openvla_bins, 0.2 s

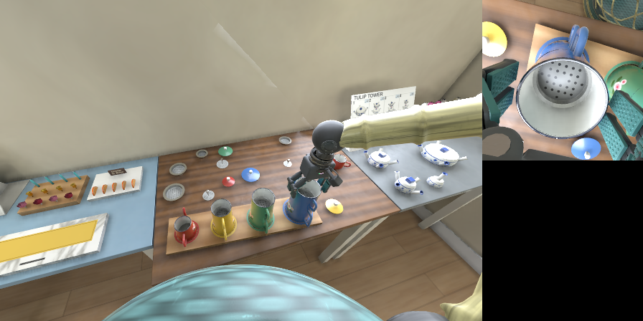R 232 101 638, 0 70 71, -98 13 -14, 104. Base. Camera 1488, 0 -70 -71

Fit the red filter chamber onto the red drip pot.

128 128 128 128 128 128 236 128 128 128
